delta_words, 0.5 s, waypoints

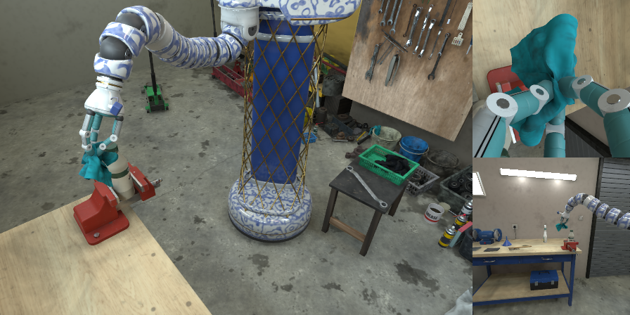R -346 455 636, -25 84 -49, -96 -27 1, 5, tips 0 -3 148, 11 8 148, -10 10 147. Camera 779, 0 60 80, 100 0 0

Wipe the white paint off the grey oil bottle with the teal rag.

R right 4 down 17 near 18 tipnear 2 ccw 1 open 31t500529479i467479471m531477473
